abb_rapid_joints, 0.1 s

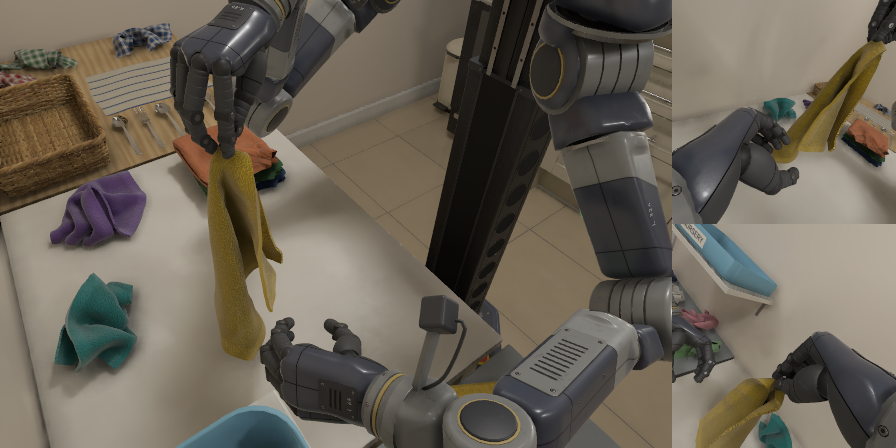R joints -9 64 -31 106 18 -99 25, 491 77 1151, 36 21 -91, 78 47 42, 0, tips 13 42 124, 22 50 126, 1 51 126, -12 47 122, -27 49 109. L joints 66 51 -63 77 110 -82 -9, 482 216 968, -32 -78 -54, -90 43 -9, 34, tips 14 -22 124, 21 -71 126, 4 -72 125, -12 -72 121, -27 -73 109. Torso joints 558. Base. Camera 604 459 1415, -39 -59 -71, -83 55 0
T_ROB_R: MoveAbsJ [-9.0,63.8,-30.8,106.1,18.4,-98.8,24.5], vmax, fine, tool0;
T_ROB_R: g_MoveTo 0.0;
T_ROB_R: Set_thumb [13.3,41.8,124.4];
T_ROB_R: Set_index [22.2,50.0,125.6];
T_ROB_R: Set_middle [1.2,51.1,125.6];
T_ROB_R: Set_ring [-12.5,46.9,121.8];
T_ROB_R: Set_little [-27.2,49.1,109.2];
T_ROB_L: MoveAbsJ [66.0,51.3,-62.7,76.7,110.4,-81.8,-8.9], vmax, fine, tool0;
T_ROB_L: g_MoveTo 34.1;
T_ROB_L: Set_thumb [14.5,-22.3,124.4];
T_ROB_L: Set_index [20.7,-71.1,125.7];
T_ROB_L: Set_middle [4.0,-71.7,125.1];
T_ROB_L: Set_ring [-12.5,-71.5,121.3];
T_ROB_L: Set_little [-27.0,-73.2,108.9];
Set_torso [558.0];
Set_base [0.0,0.0,0.0];

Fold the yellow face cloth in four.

T_ROB_R: MoveAbsJ [-9.0,63.7,-30.8,106.1,18.4,-98.7,24.6], vmax, fine, tool0;
T_ROB_R: Set_thumb [22.1,86.1,96.6];
T_ROB_R: Set_index [17.3,23.7,110.8];
T_ROB_R: Set_middle [5.2,38.4,118.3];
T_ROB_R: Set_ring [-12.5,47.0,121.9];
T_ROB_R: Set_little [-27.1,49.0,109.2];
T_ROB_L: MoveAbsJ [64.4,49.8,-62.7,76.1,110.4,-79.3,-5.3], vmax, fine, tool0;
T_ROB_L: g_MoveTo 34.3;
T_ROB_L: Set_thumb [14.6,-22.2,124.4];
T_ROB_L: Set_middle [4.0,-71.9,125.9];
T_ROB_L: Set_ring [-12.5,-71.6,121.2];
T_ROB_L: Set_little [-27.1,-73.4,108.9];
Set_base [0.2,0.0,0.0];
